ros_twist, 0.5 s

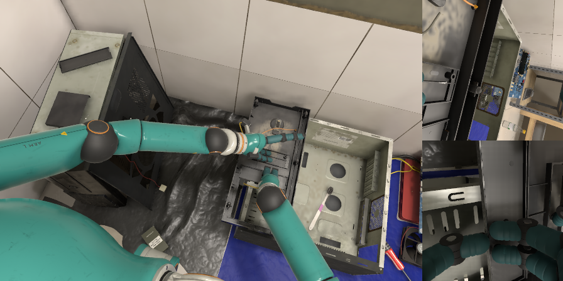R 526 -327 208, 47 2 -88, 88 -1 47, 0, tips 0 -11 129, 12 6 130, -12 6 129. L 621 -342 291, 37 -80 -47, 20 -42 89, 126, tips 0 75 146, 12 -73 147, -12 -74 147. Camera 205 -245 1163, 39 12 -91, 29 -96 0

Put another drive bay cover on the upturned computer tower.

right_twist: {linear: {x: 0.001, y: 0.000, z: 0.013}, angular: {x: 0.00, y: 0.00, z: 0.00}}
right_gripper: {position: 0.000}
right_thumb: {thumb_x: 0.000, thumb_y: 0.002, thumb_z: -0.001}
right_index: {index_x: 0.000, index_y: 0.000, index_z: 0.000}
right_middle: {middle_x: 0.000, middle_y: 0.000, middle_z: 0.000}
left_twist: {linear: {x: 0.000, y: 0.000, z: -0.003}, angular: {x: 0.00, y: 0.00, z: 0.00}}
left_gripper: {position: 0.126}
left_thumb: {thumb_x: 0.000, thumb_y: 0.000, thumb_z: 0.000}
left_index: {index_x: 0.000, index_y: -0.003, index_z: 0.000}
left_middle: {middle_x: 0.000, middle_y: 0.000, middle_z: 0.000}
